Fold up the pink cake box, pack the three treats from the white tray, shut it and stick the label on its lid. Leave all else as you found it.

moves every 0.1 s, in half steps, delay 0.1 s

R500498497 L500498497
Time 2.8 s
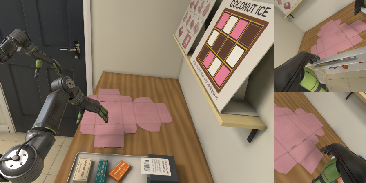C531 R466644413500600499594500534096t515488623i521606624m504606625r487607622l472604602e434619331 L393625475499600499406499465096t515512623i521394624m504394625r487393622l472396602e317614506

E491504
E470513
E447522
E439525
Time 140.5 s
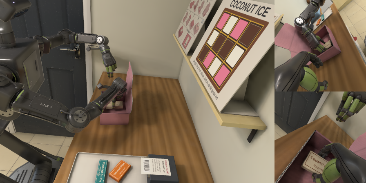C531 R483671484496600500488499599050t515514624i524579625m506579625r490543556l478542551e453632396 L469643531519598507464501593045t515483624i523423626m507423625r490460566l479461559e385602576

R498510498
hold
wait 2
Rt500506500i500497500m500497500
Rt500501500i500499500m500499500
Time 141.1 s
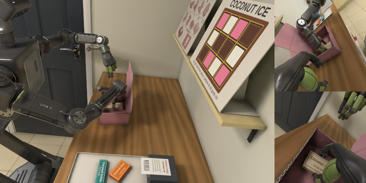C531 R483673484496600500488499599050t515514624i524579625m506579625r490543556l478542551e452633396 L469643531519598507464501593045t515483624i523423626m507423625r490460566l479461559e385602576

R498494498t500498500i500502500m500502500
R498490498t500496500i500504500m500504500
R498472498i500505500m500505500
R498452498t500497500i500503500m500503500
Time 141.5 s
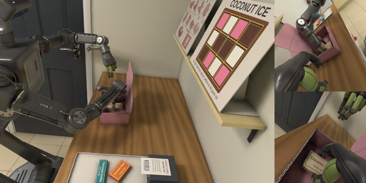C531 R483672484496600500488499599056t515511624i524581625m506582626r490543556l478542551e452633396 L469643531519598507464501593045t515483624i523423626m507423625r490460566l479461559e385602576

R498428498t500499500r500499502l500500503
R499412496r500498506l501498505e518456498
R498414484500504500500r500499504l501497506e518458486
R498424466498510498500r501497504l501499503
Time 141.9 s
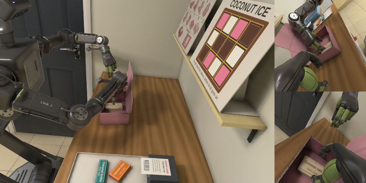C531 R483659483496600500488499599061t515509624i524584625m506585626r490542558l478541554e455627396 L469643531519598507464501593045t515483624i523423626m507423625r490460566l479461559e385602576

R499442443499518496500r500498504l500500502
R499456427499522494500l500500502
R501470413499526494500r500500502
R502478405497530494500r500501501
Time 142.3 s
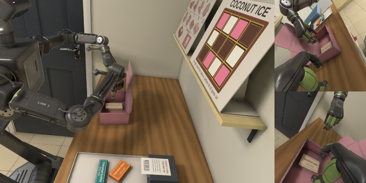C531 R483646473500600500500500600061t515509624i524584625m506585626r490539564l478540558e457622385 L469643531519598507464501593045t515483624i523423626m507423625r490460566l479461559e385602576

R501488397497534492500r500501501
R502492391497534492500r500501501l501499501
R502494389497536492500
R504496390497538492500r500500501
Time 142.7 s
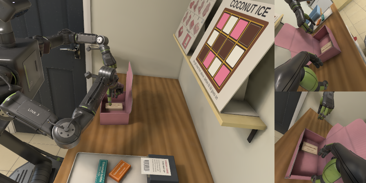C531 R484642452506600498524501597061t515509624i524584625m506585626r490540565l478539559e452623365 L469643531519598507464501593045t515483624i523423626m507423625r490460566l479461559e385602576

R505500394495542491500
R507502398495544493500
R508502404497546496500
R512504409497548496500e459486442
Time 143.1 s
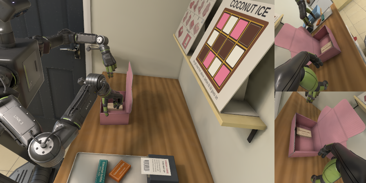C531 R486642429511599493552501585061t515509624i524584625m506585626r490540566l479539560e443622346 L469643531519598507464501593045t515483624i523423626m507423625r490460566l479461559e384602576

R513506413497550496500
R515508417497552496500
R516508423496556498500
R517508428496558499500
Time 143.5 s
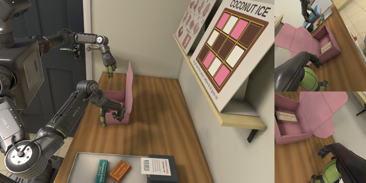C531 R489644409510599487580500560061t515509624i524584625m506585626r490540566l479539560e434620335 L469643531519598507464501593045t515483624i523423626m507423625r490460566l479461559e385602576

R519510430496560499500
R521512432498562500500
R522514436498564500500
R522514438496564499500
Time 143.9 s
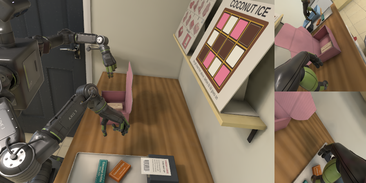C531 R493646394503598482598500519061t515509624i524584625m506585626r490540566l479539560e432620333 L469643531519598507464501593045t515483624i523423626m507423625r490460566l479461559e385602576

R522514438496564499500
R522512438498564500500
R522512436498564500500
R522512440498560500500e516500516
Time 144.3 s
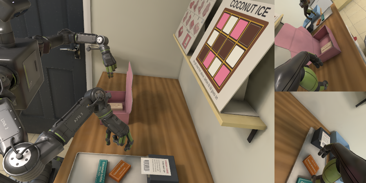C531 R498650381494598481596500472061t515509624i524584625m506585626r490540566l479539560e434622336 L469643531519598507464501593045t515483624i523423626m507423625r490460566l479461559e385602576

R513506463498538500500
hold
R498498500
hold
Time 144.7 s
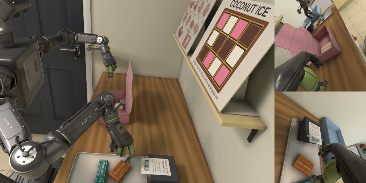C531 R501651373489598483584500445061t515509624i524584625m506585626r490540566l479539560e436622338 L469643531519598507464501593045t515483624i523423626m507423625r490460566l479461559e385602576

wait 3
R500498500
hold
R498498500
hold
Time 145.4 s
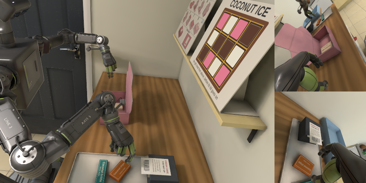C531 R501651373489598482584500446061t515509624i524584625m506585626r490540566l479539560e436622338 L469643531519598507464501593045t515483624i523423626m507423625r490460566l479461559e385602576

hold
R500530500t500504500i500498500m500498499
R504560501500498500500t500511500i499495500m500495499r500501498l500501498
R504570501t500505500i500498500m500498500r500501500l500500499
R504560501500498498500t500499500l500500501
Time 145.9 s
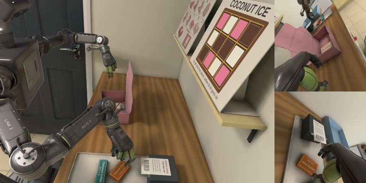C531 R501660373489598482584500446051t515515624i523581625m506581625r490540565l479539559e435625339 L469643531519598507464501593045t515483624i523423626m507423625r490460566l479461559e385602576

R500554500r500500501l500500501
R500546500
R498540500
R498534500t500499500
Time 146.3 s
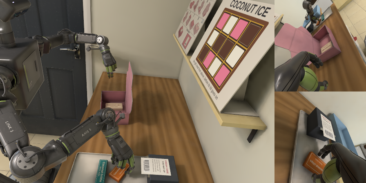C531 R502671373490598482585499447055t515512624i524582625m506582625r490541566l479539560e433629339 L469643531519598507464501593045t515483624i523423626m507423625r490460566l479461559e385602576

R498522500
hold
hold
hold
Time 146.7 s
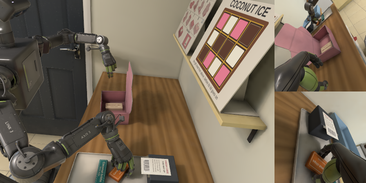C531 R502674373491598482585498447055t515512624i523581625m506582625r490541566l479539560e432631339 L469643531519598507464501593045t515483624i523423626m507423625r490460566l479461559e385602576

Rt500505500i501495500m500495500
hold
Rm500495500
Rt501500500m500500499
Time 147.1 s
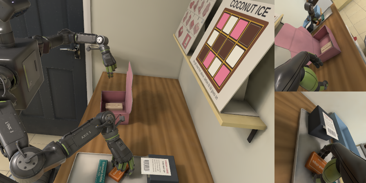C531 R502674373491598482585498447051t514513624i523580625m506579625r490541566l479539560e433631340 L469643531519598507464501593045t515483624i523423626m507423625r490460566l479461559e385602576

Ri500495500m500501500
Rt501501500i500500501m500499500
Rt501506500i500498500m500496500r500500499
Rt501510499i500496500m500494499r500500497l500500497
Rt501512499i500494500m500494499l501500497
Rr500500497
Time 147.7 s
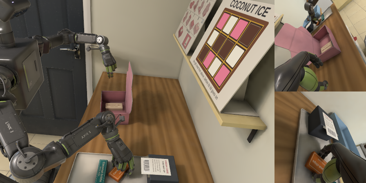C531 R502674373491598482585498447049t515514624i523579625m506578625r490541565l479539559e433631340 L469643531519598507464501593045t515483624i523423626m507423625r490460566l479461559e385602576

R494500499t500511499i500493500m500493499r500500497l501501498
R494486499m500492498l501500498
R496464499i500492499r500500497l500500498
R498440498t500512498i500494499l500500498e513474496
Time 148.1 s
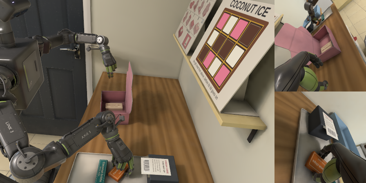C531 R502673373490598482585499447047t515515625i523578626m507578626r490541561l479540555e433631339 L469643531519598507464501593045t515483624i523423626m507423625r490460566l479461559e385602576

R496422499500498500500r500500497l500500498e515466494
R496412501500496500500
R495418509500488502500r500501498l500501498
R489434521500478502500
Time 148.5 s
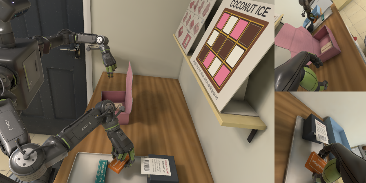C531 R502658374491598482585499448047t515515624i523577625m507577625r491540558l479540553e435625338 L469643531519598507464501593045t515483624i523423626m507423625r490460566l479461559e385602576

R486452530502466500500
R481464538502458500500r499501499l500501499
R478472544502452500500
R478478548502448500500
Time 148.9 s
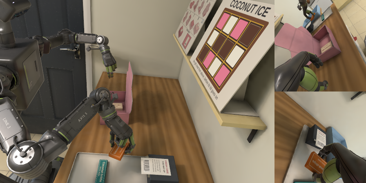C531 R500647380494598481595500469047t515515624i523577625m507577625r490541557l478541551e435621337 L469643531519598507464501593045t515483624i523423626m507423625r490460566l479461559e385602576

R478484550502444500500r500501499
R475488551502442500500
R475490553502440500500e490490487
R475492557502438500500
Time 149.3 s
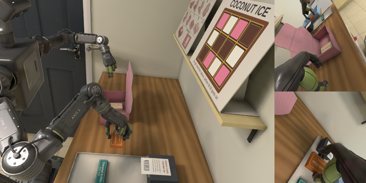C531 R495644391502598481600500510047t515515624i523577625m507577625r490542556l478542551e433620334 L469643531519598507464501593045t515483624i523423626m507423625r490460566l479461559e385602576

R476494560502440500500
R478496562502440500500
R480496562502442498500
R482496564502444498500
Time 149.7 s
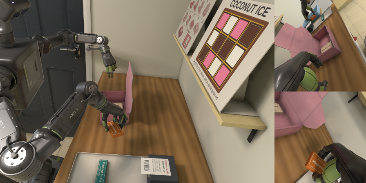C531 R491643404509598484585500552047t515515624i523577625m507577625r490543556l478542551e433619334 L469643531519598507464501593045t515483624i523423626m507423625r490460566l479461559e385602576

R483498568502446500500
R485500573502446500500
R488502577502448500500
R490502579500450498500
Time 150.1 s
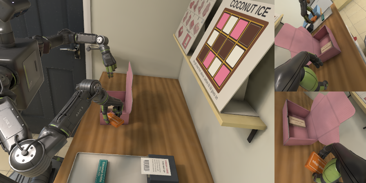C531 R488643419515598490557500582047t515515624i523577625m507577625r490543556l478542551e438621339 L469643531519598507464501593045t515483624i523423626m507423625r490460566l479461559e385602576

R493504584500454498500
R497508588500456498500
R498508593500458498500
R498508595500460498500
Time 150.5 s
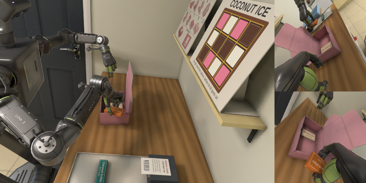C531 R487645438518598496525500597047t515515624i523577625m507577625r490543556l478542551e446623352 L469643531519598507464501593045t515483624i523423626m507423625r490460566l479461559e385602576

R500508597502460498500
R500508595502460496500
R499506570501468496500
R498502532
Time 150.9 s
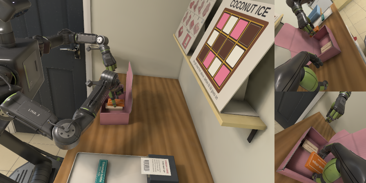C531 R487647459520598502495499600047t515515624i523577625m507577625r490543556l478542551e453624370 L469643531519598507464501593045t515483624i523423626m507423625r490460566l479461559e385602576

R499498504
R499498496502500500500
R499498496
hold
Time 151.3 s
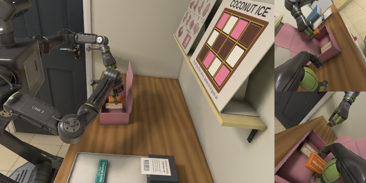C531 R487648464520598503488499599047t515515624i523577625m507577625r490543556l478542551e455624374 L469643531519598507464501593045t515483624i523423626m507423625r490460566l479461559e385602576

R498512498
R498540498t502512499m499494499
R497562496
R499566496e487526492
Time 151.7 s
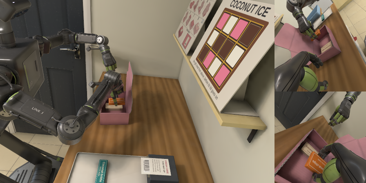C531 R487652464520598503488499599047t515515624i523577625m506577625r490543556l478542551e454626374 L469643531519598507464501593045t515483624i523423626m507423625r490460566l479461559e385602576

R499562496
R498554498
R496548498
R496538498t500512498m500494499
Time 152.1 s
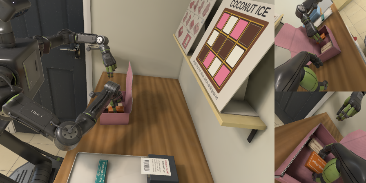C531 R487666463520598503488499599047t516515625i523577625m506577625r490543556l478542551e451632372 L469643531519598507464501593045t515483624i523423626m507423625r490460566l479461559e385602576

R498532498
R498526498
R498516500
hold
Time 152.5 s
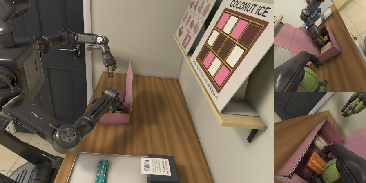C531 R487673463520598503488499599047t515515624i523577625m506577626r490543556l478542551e449635372 L469643531519598507464501593045t515483624i523423626m507423625r490460566l479461559e385602576

R498498498
hold
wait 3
Rt499512499
R499496496
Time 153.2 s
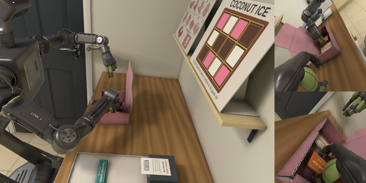C531 R487674463520598503488499599047t515515624i523577625m506577626r490543556l478542551e449636372 L469643531519598507464501593045t515483624i523423626m507423625r490460566l479461559e385602576

hold
hold
hold
Rt500506499i500497499m500497499
R498496500t501500500i500499500m500499500
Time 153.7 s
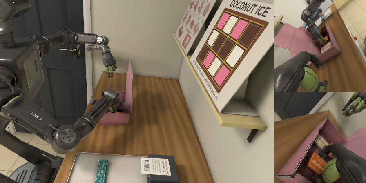C531 R487674463520598503488499599047t514515625i523577625m506577626r490543556l478542551e449636372 L469643531519598507464501593045t515483624i523423626m507423625r490460566l479461559e385602576

Rt500498500i500502500m500502500
R498490498t500496500i500505500m500504500
R498472498t500496500i500505500m500505500
R498450498t500497500m500504500r500500501l500500501
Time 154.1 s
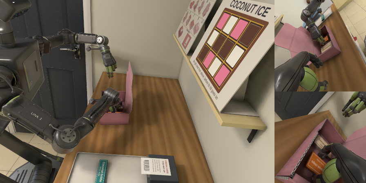C531 R487673463520598503488499599054t514511624i524581625m506580626r490543556l478542551e449635372 L469643531519598507464501593045t515483624i523423626m507423625r490460566l479461559e385602576

R498428498t500499500r500500503l500499504
R499412494r500499504l500499503
R498410486500502500500t501501500r500498506l501498505
R499420474500504500500r500499504l500499503
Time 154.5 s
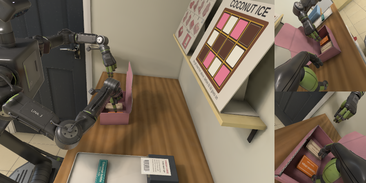C531 R487655462520598503488499599058t514510624i524583625m506583626r490541560l478540555e453628372 L469643531519598507464501593045t515483624i523423626m507423625r490460566l479461559e385602576

R502434454500506500500r500500503l500500503
R504452434500510500500r500500502l500500502
R505468414500514500500r500500502
R504482404500516500500r500500502l501500501
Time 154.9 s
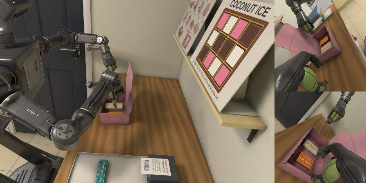C531 R488644452521598502494499600058t515510624i524583625m506583626r490541564l478540558e452623365 L469643531519598507464501593045t515483624i523423626m507423625r490460566l479461559e385602576

R505492396500518502500l501500501
R506498392500522502500r500499501e456488418
R503502396500528500500r500499501
R499504399500534500500
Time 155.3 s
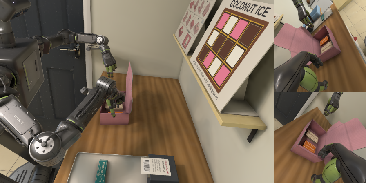C531 R490643429521598499509499600058t515510624i524583625m506583626r490540566l479539559e445622348 L469643531519598507464501593045t515483624i523423626m507423625r490460566l479461559e384602576

R496506407498540500500
R495506411498544500500
R492508416500548500500
R492508418500554500500
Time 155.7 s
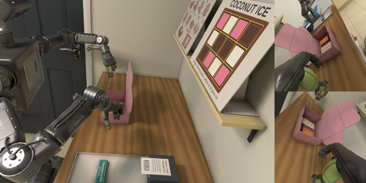C531 R489644409520598493539499592058t515510624i524583625m506583626r490540566l479539559e432619333 L469643531519598507464501593045t515483624i523423626m507423625r490460566l479461559e384602576

R490510422500558502500
R489510426500560502500
R487512428500564500500
R489512430500564500500
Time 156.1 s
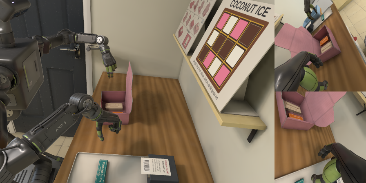C531 R487647392514598485574499567058t515510624i524583625m506583626r490540566l479539559e420615323 L469643531519598507464501593045t515483624i523423626m507423625r490460566l479461559e385602576

R489512430500566500500
R489512430500566500500
R487512428500566500500
R488512434500560502500
